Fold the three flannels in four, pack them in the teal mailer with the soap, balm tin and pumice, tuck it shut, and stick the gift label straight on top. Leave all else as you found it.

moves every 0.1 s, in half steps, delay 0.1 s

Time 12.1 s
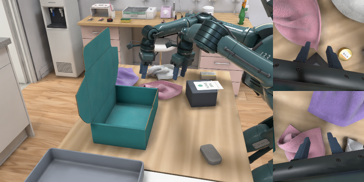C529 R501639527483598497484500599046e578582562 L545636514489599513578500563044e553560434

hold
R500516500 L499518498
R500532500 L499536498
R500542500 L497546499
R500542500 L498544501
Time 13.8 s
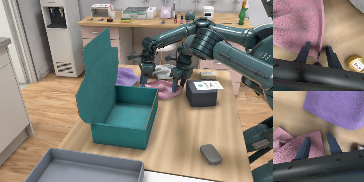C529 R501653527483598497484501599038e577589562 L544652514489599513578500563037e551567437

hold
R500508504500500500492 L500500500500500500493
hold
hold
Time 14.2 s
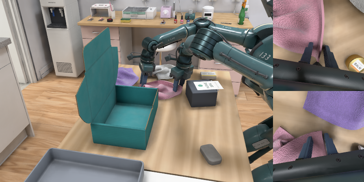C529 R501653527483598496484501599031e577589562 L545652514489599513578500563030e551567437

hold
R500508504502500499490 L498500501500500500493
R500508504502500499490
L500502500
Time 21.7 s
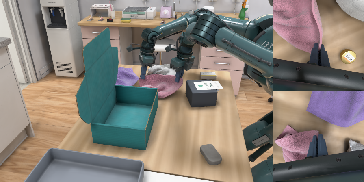C529 R501641527483598497484500599003e577578562 L544639514489598514578500563003e551556437

R500460500e500458500 L500460500e500458500
R498458501e500458500 L500458500e500458500
R500456500e500456500 L500458500e500458500
R500458500e500458500 L500458500e500458500
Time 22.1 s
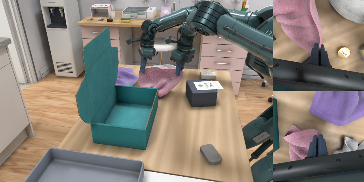C529 R501632528483598497484500599003e577568562 L544629514489598513578500563003e551547437

R500460500e500460500 L500460500e500460500
R500462500e500462500 L500462500e500462500
R500468500e500464500 L500468500e499464503
R500478500e500470500 L500478500e498470505
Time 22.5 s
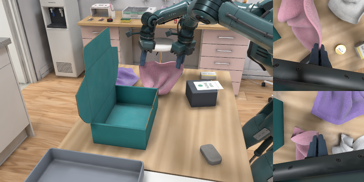C529 R501623527483598497484500599003e577560562 L544621514489598513578500563003e551538437

hold
hold
hold
hold
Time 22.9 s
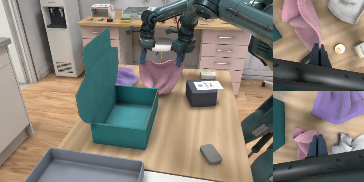C529 R501622528483598497484500599003e577556562 L544619514489598513578500563003e551535437

hold
hold
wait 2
R500476500500508500500 L499476494
R500452500499518498500 L499454487499500498500
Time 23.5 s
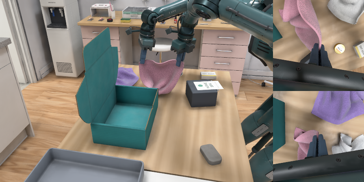C529 R501621528483598497484500599003e577556562 L544619513489598513578500563003e551534437

R501436497498524496500 L500438479496502497500
R501434497498526496500 L498436476496504497500
R502434499498530496500 L497436474496506497500e506468469
R504438498497532495500 L497440470496506497500
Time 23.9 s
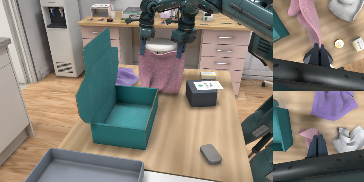C529 R501608527485599499502502600003e577550561 L544606509490599512579500562003e551529431

R505446497497532495500 L494448469495506498500
R508456498498532496500 L493460467495506498500
R511470499498532496500 L493470467496508497500
R513476499497534495500 L493476463496510497500
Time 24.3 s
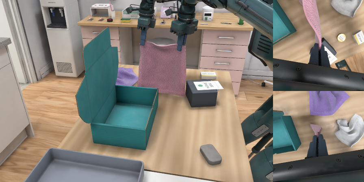C529 R502597527487599500526503597003e577545559 L543596502492599509582501558003e552524425

R518482499497534495500 L491480459496514497500
R522482499498534496500 L491484455496516497500e498494460
R529484498497536495500 L488484454496518497500
R531484499495538496500 L487486452495520498500
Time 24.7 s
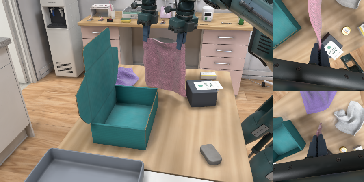C529 R506593527491600501549503587003e578542559 L541592493495600508587501549003e551523416

R534486495495538496500e518480515 L486486453495522498500
R536488491497538495500 L485490451495522498500
R539490488498538496500 L485492451496522497500
R539492483498536496500 L485494451496522497500
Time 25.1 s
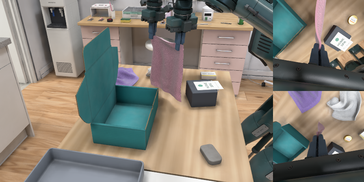C529 R514590525494600501572503570003e582538562 L538589483497600505594501535003e550523407

R537494480496536497500 L485494456496522497500
R535496476496536497500 L485496456496522500500e502504467
R532500471498536496500 L484498454496520500500e504502466
R529500466498536496500 L483500452497520499500e504506461
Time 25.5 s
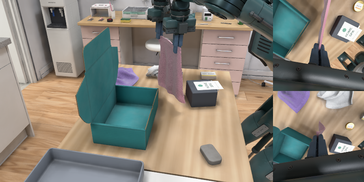C529 R522589521496600500588503548003e585536564 L534588473499600503598501519003e549525399

R526498460499538498500 L481502449497522499500
R526500456499538498500 L480502447496522500500
R525500450498538496500 L481500444496522500500
R526500447498536496500e494480476 L481500444497522499500
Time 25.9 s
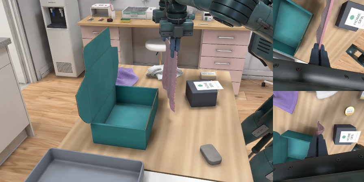C529 R528589512498600501597501523003e585533563 L530588462499600502600501503003e550527390

R524498444499534498500 L482500443497520499500
R521498443499530498500 L486500441497518499500
R519500444497526499500 L493500442497514499500e517508452
R519502444498522501500 L499500444498512501500e520506453
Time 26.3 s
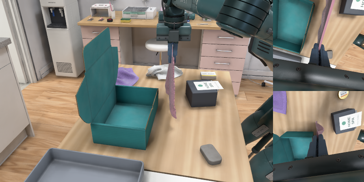C529 R533589500500600500600500499003e583529557 L527588450500600501599500489003e552531380

R521500443500516500500 L504500441498510501500e523506451
R522500440500512500500 L509502438497508499500
R524502436500510500500 L514502435
R528502434500510500500 L521502434500504500500
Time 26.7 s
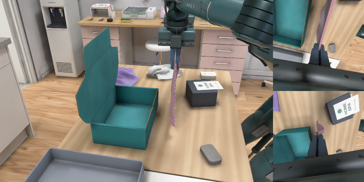C529 R537589487500600500599500487003e580527550 L528588438500600500598500482003e556533370

R532502434500510500500 L524504432500506500500
R532504434500508500500 L525504434
R532504439499508498500 L525504438497504499500
R531504444499506498500e496486456 L526504440
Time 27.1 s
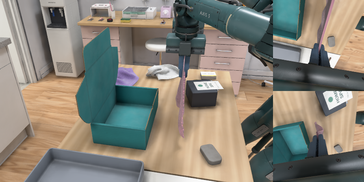C529 R544590473500600500598500481003e578525541 L534589424500600500598500479003e564538357

R527504451500504500500e498486460 L526504447
R523504460 L521502456
R514502476 L512502475
hold
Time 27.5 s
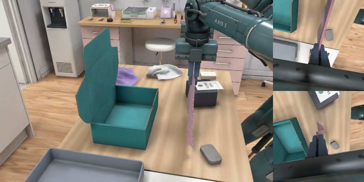C529 R549590462500600499598500478003e577523532 L539590414500600500598500478003e572543348

L499500498
hold
hold
hold
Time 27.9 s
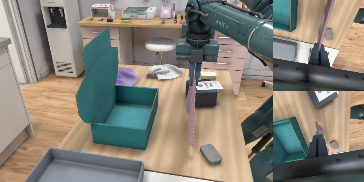C529 R550590462500600499598500478003e577523531 L539590413500600500598500478003e573544347

hold
hold
hold
hold
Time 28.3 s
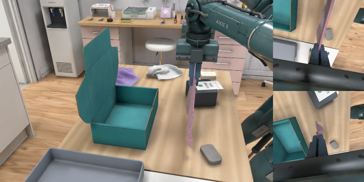C529 R550590462500600499598500478003e577523531 L539590413500600500598500478003e573544347

hold
hold
hold
hold
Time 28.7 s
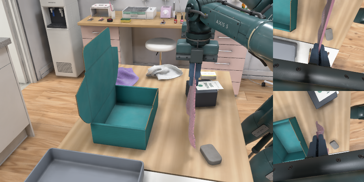C529 R550590462500600499598500478003e577523531 L539590413500600500598500478003e573544347

hold
hold
hold
hold
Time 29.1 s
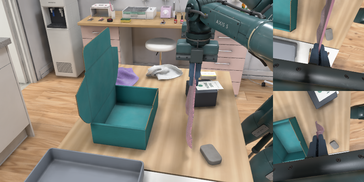C529 R550590462500600499598500478003e577523531 L539590413500600500598500478003e573544347

hold
hold
hold
R497510504 L496512502
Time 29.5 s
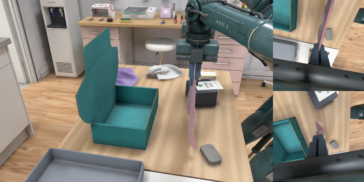C529 R550590462500600499598500478003e577523531 L539590413500600500598500478003e573544347

R496518505 L494524501
R491524505 L491532500
R489528506 L489534501e497504499
R488530507 L488536502e495502503
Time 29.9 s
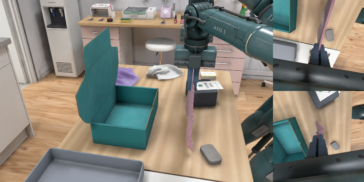C529 R549594462500600499597500478003e576524531 L538595413500600500598499478003e572545347

R485530506 L483534502e491502505
R482528508 L481532503
R478528510 L477532504
R474528510 L473530506
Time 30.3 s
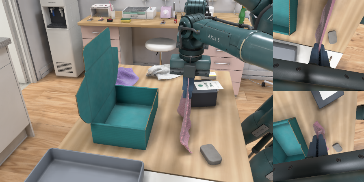C529 R545600463500600499598500478003e574527531 L534602414501600500598499478003e571546348

R471528509 L469528506
R467526511 L469528506
R467528511 L467530507
R467528511 L466528505
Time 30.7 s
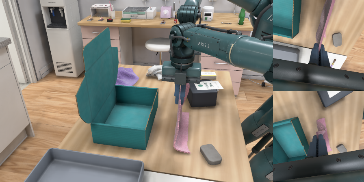C529 R539606464500600499598500478003e572532530 L529608415501600500598499478003e567547350

R467528511 L466528505
R468528513 L469528506
R470530512 L467530507
R470530512 L467530507
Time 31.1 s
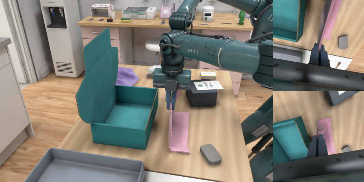C529 R533612466500600499598500478003e569536529 L522614417501600500598499478003e563548354

R467530511 L469532506e481502520
R467530511 L469532506498502501500e481504520
R470530512 L469530506e481506520
R472530511 L471528505e483506519
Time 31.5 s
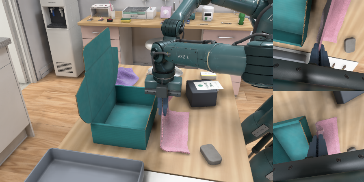C529 R527618467500600499598500478003e567542528 L516620418501600500597499478003e559549358

R475526512 L472526504e485506518
R476522511 L477524504e489504513
R481518511 L480518504
R489512509 L488512502
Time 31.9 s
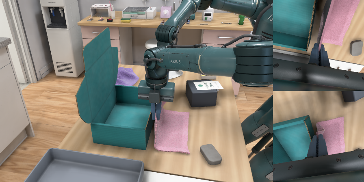C529 R522623468500600499598500478003e566546526 L511625419500600500597500478003e555550361

hold
hold
hold
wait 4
R504502503503500505500 L503502496501498506500
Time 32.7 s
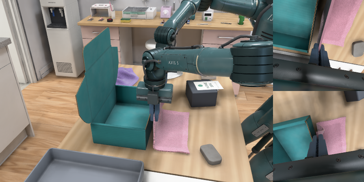C529 R521624468500600499598500478003e566548526 L510626420500600500597500477003e554551363

R511506499505500509500 L511506494501498511500
R519508497505500513500 L517508493502500515500
R520510496504500516500 L520510496502500517500
R521512497505500518500 L520510496505500518500
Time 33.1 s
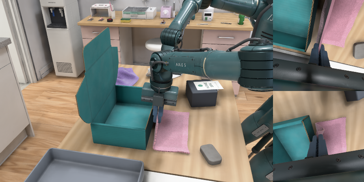C529 R524626467492600501597508478003e566545526 L513627419492600501597508478003e557551359

R522514495505500518500 L520512496505500518500
R524514494503500519500 L522514495503500519500
R524516494503500519500e508472482 L522516495503500519500
R524516494505500518500 L522516495503500519500
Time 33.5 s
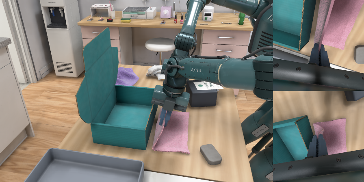C529 R530629466478597504595523478003e568539524 L518630417478597505595523478003e564554351

R524518494505500518500 L522518495503500519500
R524522494505500518500e500498479 L522522495503500519500
R526524493503500519500e496512484 L524522494506500519500e530530472
R526526493503500519500e491522489 L523524492505500518500e531532474
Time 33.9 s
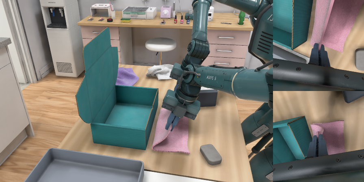C529 R535634464465593508591536479003e568538519 L523635416465593508591536479003e570559346

R525526491503500519500e491530487 L521526493503500519500
R521528493504500516500e489538488 L518526495502500517500
R520526496503500514500e489542492 L518524495503500514500
R518526495502500512500e489544497 L517522498504500511500e518524488
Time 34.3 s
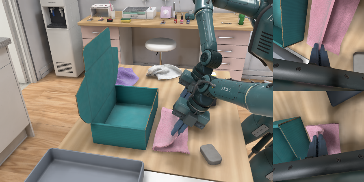C529 R539639463455589510587546480003e567543517 L527640415455589510586546480003e573563343

R516526496504500511500e490548499 L517524498503500510500
R514526497503500510500e491550500 L514524497501500511500
R514526497502500508500e493548499 L511524496501500511500
R514526497500500509500e495544496 L512524498502500508500
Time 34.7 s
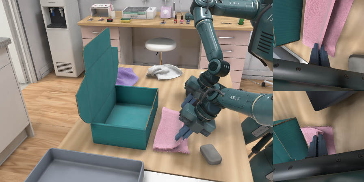C529 R543645462448584512582554481003e564555517 L531645414447584511582554482003e576567341

R512524498502500508500e497540495 L511524496501500506500
R511520499501500506500e498534501 L510520497501502506500
R506518499e499530498 L508516498
Re499516503 L504508500501500502500
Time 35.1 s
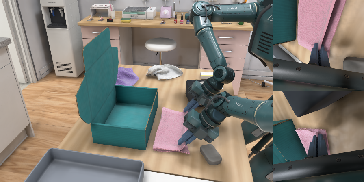C529 R545649461444582512580557482003e564562516 L533650414444582513580557482003e577569341

R500502500
hold
hold
R496500502500500500510 L496498500500500500510
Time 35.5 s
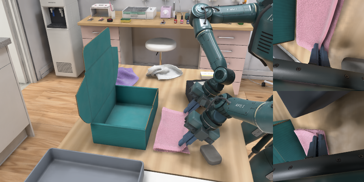C529 R545650461444582512580557482003e564564517 L533650414444582513580557482003e577570341

R492498502500500500517 L492498502500500500517
R492496502 L492496502
R496494502501500502518 L497494499500500500503
R503488501 L504490498
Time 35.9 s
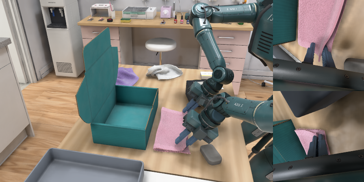C529 R544649462444582512580557482003e564563517 L532649414444582513580557482021e576570342

R510482497500500500500 L508484498
R516476496 L514478497
R520470496 L519474497
R519466497 L519472497
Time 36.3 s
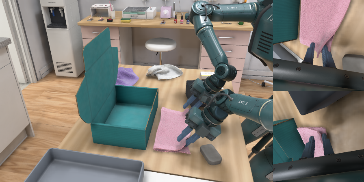C529 R547645461444582512580557482021e564561517 L534646413444582513580557482021e579569340

R511464496500500500503 L514472497500500500505
R504462500503498496500 L504472500501496497500
R501456502502494492504 L500474504502494495506
R499450507503488485500 L499476510505490493500
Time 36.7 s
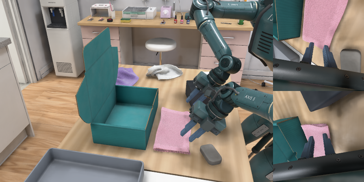C529 R549637461445583512581556483026e564557518 L536639413445582512581557484029e583567338

R499448510505482479500 L498476513506486490503
R498450513508478477500 L495476516507482487500
R496452514509476475504 L495476519507478484503
R494458515508476477500 L493476520511476483500
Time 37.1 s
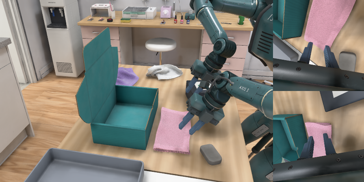C529 R549626463457590509590543497030e565549526 L536634416450586510586550495035e580566339

R495466516505476481500 L494476522510474481503
R494476522505476484500 L495478523510470481500
R492482527504476486503 L496482525510470481504e463480528
R492486534505476488500 L493484524511470483500
